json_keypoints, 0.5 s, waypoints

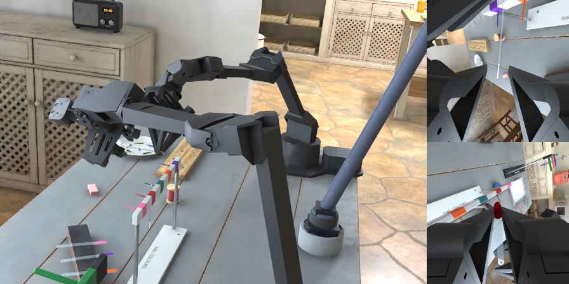R 359 134 1043, 1 79 -61, 31 58 75, 9. L 434 112 1032, -11 -74 -66, 16 65 -75, 30. Camera 119 1146 1473, 12 -92 -36, -98 -16 8
{"right": {"points": [357.9, 38.9, 1116.3, 354.4, 125.3, 1031.9, 363.3, 141.9, 1053.4]}, "left": {"points": [446.6, 200.7, 1111.7, 437.9, 128.2, 1013.3, 429.9, 95.9, 1050.5]}}

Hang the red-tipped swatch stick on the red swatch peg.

{"right": {"points": [338.4, 48.7, 1109.1, 337.8, 134.4, 1024.2, 343.4, 149.0, 1042.4]}, "left": {"points": [484.9, 232.1, 1114.9, 462.3, 162.7, 1015.4, 442.2, 130.6, 1059.0]}}
